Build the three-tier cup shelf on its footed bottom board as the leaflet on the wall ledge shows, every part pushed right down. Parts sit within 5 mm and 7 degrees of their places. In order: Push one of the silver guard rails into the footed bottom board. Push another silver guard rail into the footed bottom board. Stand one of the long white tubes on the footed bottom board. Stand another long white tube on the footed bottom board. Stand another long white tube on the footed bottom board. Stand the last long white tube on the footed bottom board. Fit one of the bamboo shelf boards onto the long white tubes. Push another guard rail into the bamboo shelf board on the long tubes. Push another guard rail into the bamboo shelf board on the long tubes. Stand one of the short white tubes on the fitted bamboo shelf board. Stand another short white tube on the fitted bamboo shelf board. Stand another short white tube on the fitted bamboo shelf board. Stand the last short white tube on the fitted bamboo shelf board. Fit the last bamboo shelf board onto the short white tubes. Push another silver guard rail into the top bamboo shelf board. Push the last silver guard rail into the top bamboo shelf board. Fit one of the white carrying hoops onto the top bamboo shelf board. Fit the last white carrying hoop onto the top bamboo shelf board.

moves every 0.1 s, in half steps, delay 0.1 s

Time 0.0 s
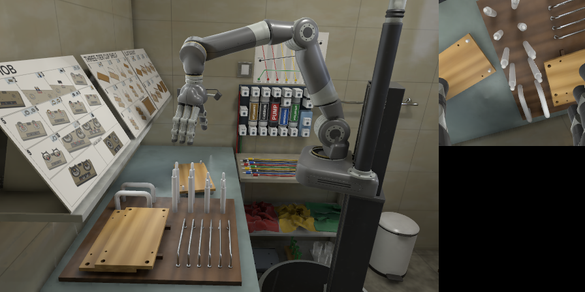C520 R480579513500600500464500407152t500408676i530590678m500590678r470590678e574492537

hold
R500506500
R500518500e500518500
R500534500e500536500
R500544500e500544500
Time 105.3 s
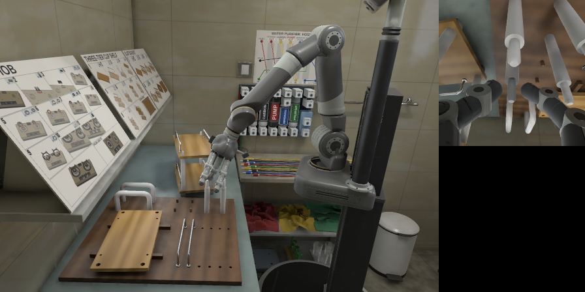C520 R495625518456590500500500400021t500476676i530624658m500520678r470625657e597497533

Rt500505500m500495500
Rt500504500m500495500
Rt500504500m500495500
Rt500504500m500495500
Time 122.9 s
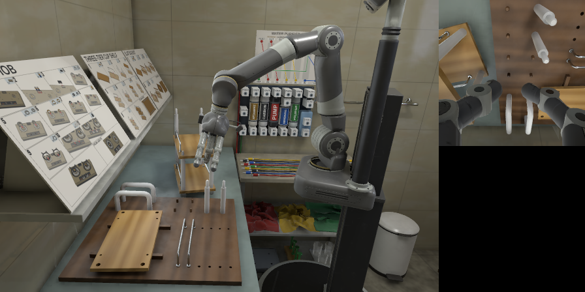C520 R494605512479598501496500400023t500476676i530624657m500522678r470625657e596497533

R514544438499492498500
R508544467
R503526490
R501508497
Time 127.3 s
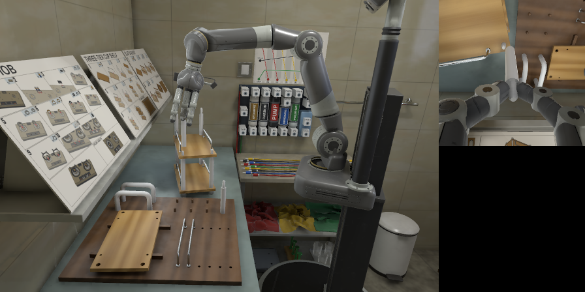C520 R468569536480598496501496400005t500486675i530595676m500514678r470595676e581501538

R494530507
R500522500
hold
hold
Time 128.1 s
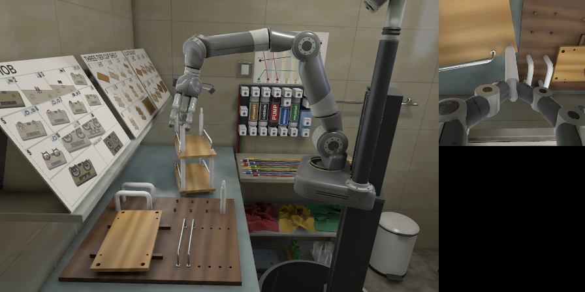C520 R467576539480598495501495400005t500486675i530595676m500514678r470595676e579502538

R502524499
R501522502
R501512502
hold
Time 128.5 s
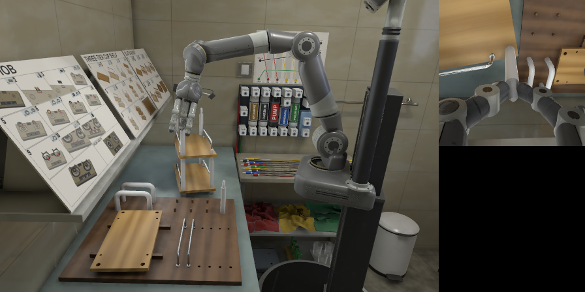C520 R467580539480598495501495400005t500486675i530595676m500514678r470595676e579502539

hold
hold
Rt500507498m500488496
R500500500t500502499m500496499
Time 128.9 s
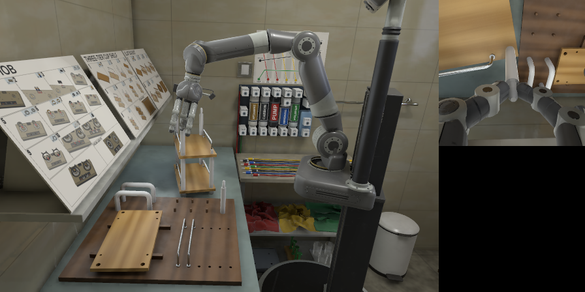C520 R467580539480598495501495400005t500486675i530595676m500514678r470595676e579502539

Rt500499500m500501500
Rt500498500m500502500
Rt500497500m500503500
R500494500t500496500m500504500
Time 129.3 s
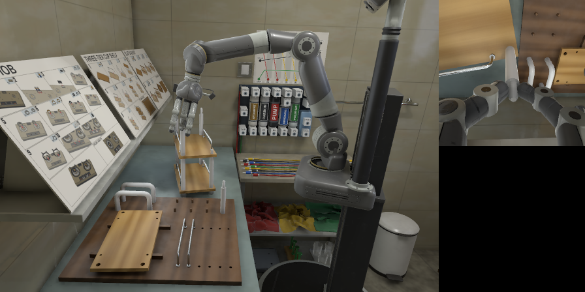C520 R467580539480598495501495400010t500484676i530595676m500517678r470595676e579502539

R504468498t500492500i500514492m500506500r500514493
R513448495i500517491r500520489
R544470480i500517490r500522486
R572506464503500501500i500516489r500515489
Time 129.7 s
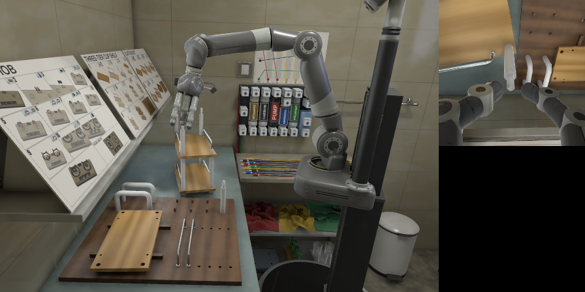C520 R469573538480598495501495400022t500477676i530609669m500522678r470610668e581501538

R579532449504500500500i500512490r500510492
R571546441i500509492r500506495
R556556436504500498500r500504497
R550558432i500503497
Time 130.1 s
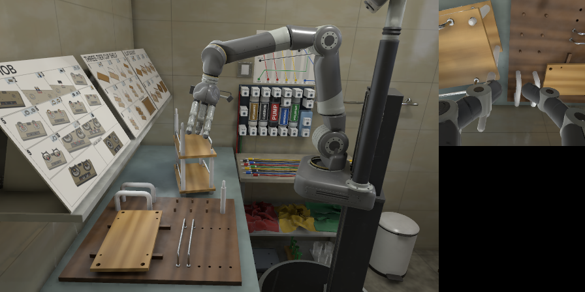C520 R485582526479598497500497400024t500476676i530619662m500523678r470623658e595497535

R549558430i500503497r500501499
R553560433i500506495
R556562441502500499500
R562564445i500507493
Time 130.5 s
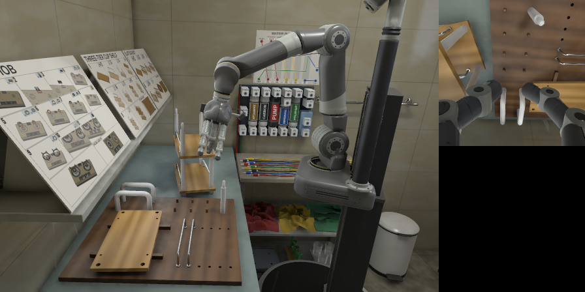C520 R497595511480598499500499400024t500476676i530620661m500523678r470624657e601496533

R565564452i500503497
R561562460500498500500i500502498
R544558476
R523550487i500504496
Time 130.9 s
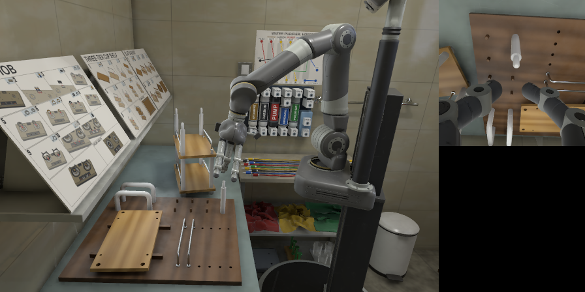C520 R510609501479598500501500400024t500476676i530622660m500523678r470625657e606495532

R507530495499500498500
R502510499
Ri500503497
hold
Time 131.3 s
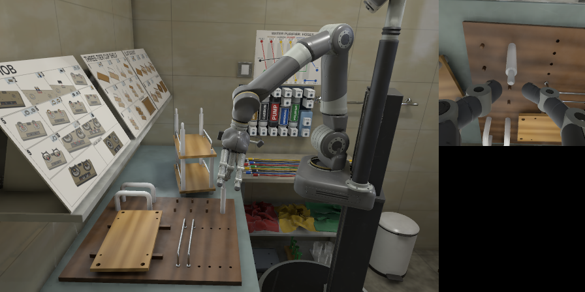C520 R512615500480598500501500400024t500476676i530622660m500523678r470625657e604496531

hold
Ri500503497
R498508501
R496522500
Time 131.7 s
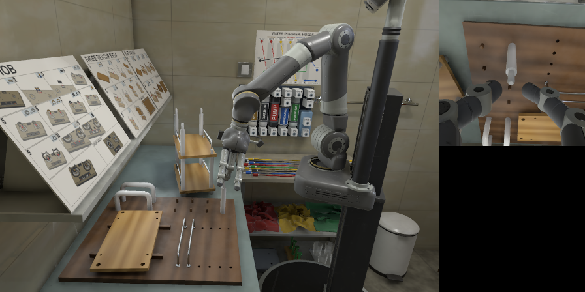C520 R512615500480598500501500400024t500476676i530621661m500523678r470625657e604496531

R494530500i500503497
R494530500
R494528500
R496526500i500503497
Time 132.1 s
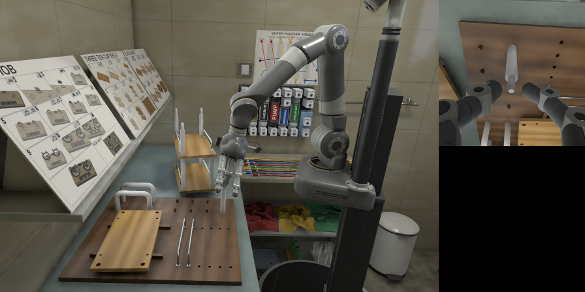C520 R510621500480598500501500400024t500476676i530619662m500523678r470625657e599496531

R498520501
R498508501i500503497
Ri500507494
hold
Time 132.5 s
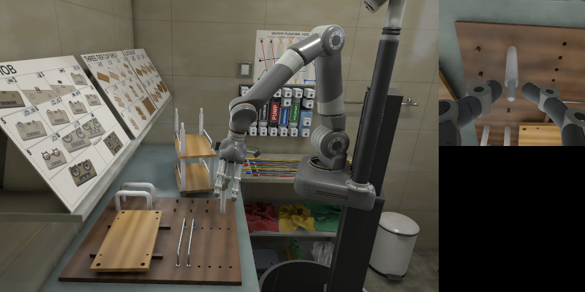C520 R510625500480598500501500400024t500476676i530617663m500523678r470625657e596497530

Ri500508493
Rt500505500i500503497m500494500
hold
Rt500505500m500494500
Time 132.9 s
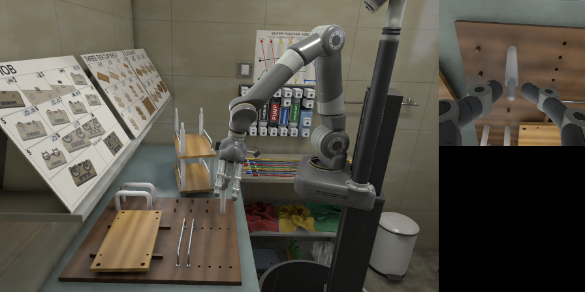C520 R510625500480598500501500400020t500477676i530625657m500520679r470625657e596497530

Rt500505500m500494499
Rt500505500m500494499
Rt500505500m500494500
Rt500501500m500499500
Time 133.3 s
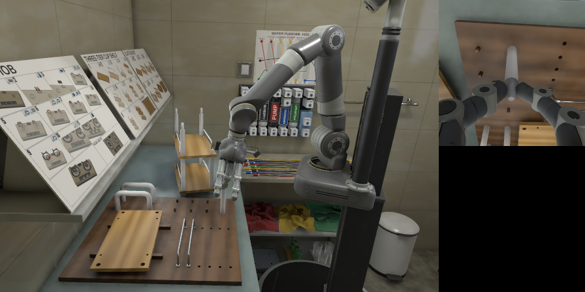C520 R510625500480598500501500400008t500483676i530625657m500514678r470625657e596497530

Rt500503498i500497502m500494497r500498502
Rt500507496i500493506m500488494r500493506
Rt500509496i500493506m500486493r500493506
R500486500i500492506m500487494r500492506
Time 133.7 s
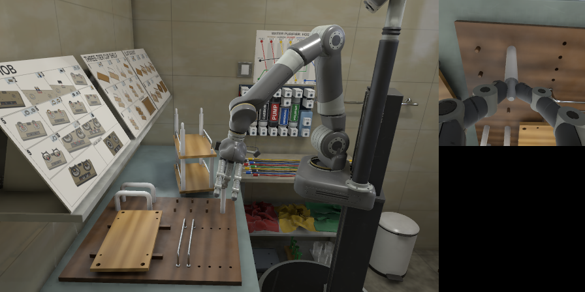C520 R510625500480598500501500400006t500483675i530620660m500513677r470621660e596497530

R501460502t500509497i500492506m500487495r500492506
R499438509i500492506r500492506
R495428524i500492505r500492505
R489424537i500492505r500492505
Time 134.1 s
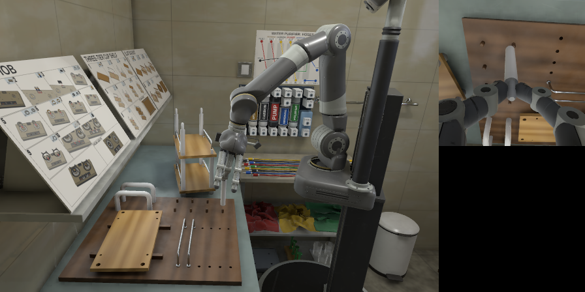C520 R509615502480598500501500400006t500484675i530611668m500513678r470611668e601496531

R486424551t500508497i500492505m500486494r500492505
R485426558497502499500i500492505r500492505
R482428561i500492504r500493504
R480428562
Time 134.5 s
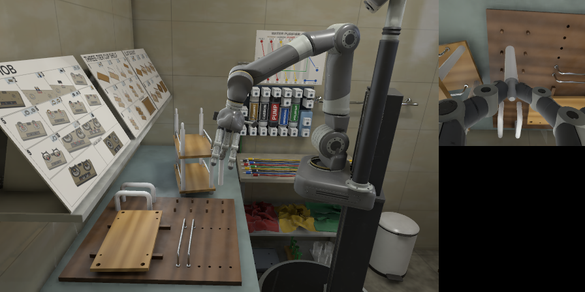C520 R506598513480598498500498400005t500484675i530601674m500513678r470602674e610495533

R478430563500500500500
R479432565i500497501r500498500
R479432567499500498500
R479434567r500498501
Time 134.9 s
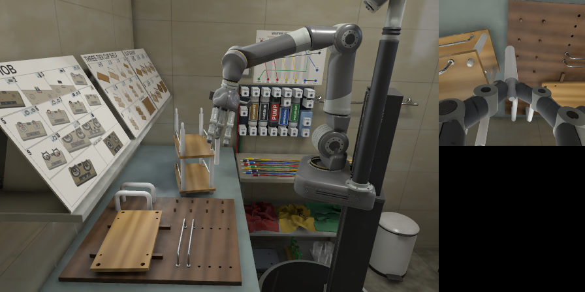C520 R502582527480598497501497400005t500484675i530596676m500513678r470597675e613495534

R480434568500500500500r500498501
R483446565498500501500
R485466560
R489496541
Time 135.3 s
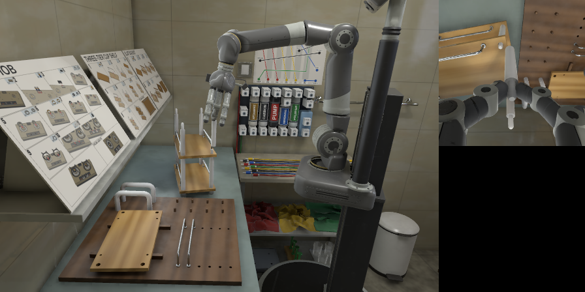C520 R498569542480598496501496400005t500484675i530595676m500513678r470595676e610495536

R494524517
R499530503
hold
hold
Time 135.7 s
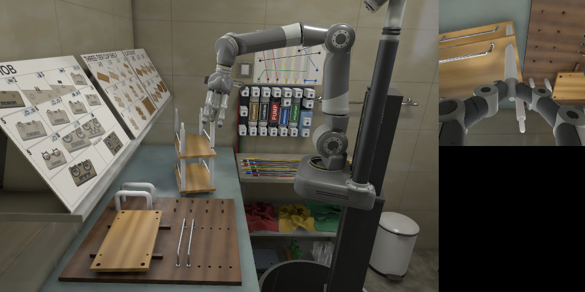C520 R497573546480598496501496400005t500484675i530595676m500513678r470595676e608495536

hold
hold
R499510498
R501520497
